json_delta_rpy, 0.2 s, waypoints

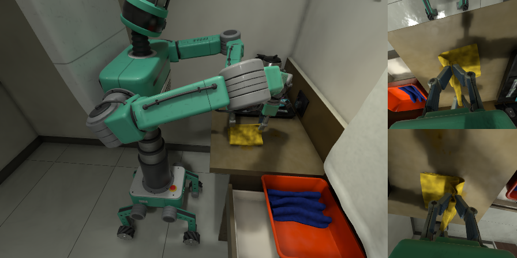R 526 -12 867, -8 0 -100, 0 -100 0, 7. L 400 -8 873, 14 0 -99, 0 100 0, 4. Base. Camera 287 -686 1400, -7 76 -64, 100 8 -1

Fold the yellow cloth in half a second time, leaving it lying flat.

{"right": {"position": {"x": -0.2, "y": 17.2, "z": -19.5}, "rotation": {"roll": -0.1, "pitch": -0.1, "yaw": 0.0}, "grip": 0.05}, "left": {"position": {"x": 0.1, "y": 19.3, "z": -20.4}, "rotation": {"roll": -0.2, "pitch": 0.0, "yaw": 0.0}, "grip": 0.00}, "base": {"forward": 0.0, "left": 0.1, "turn_left": 0.0}}
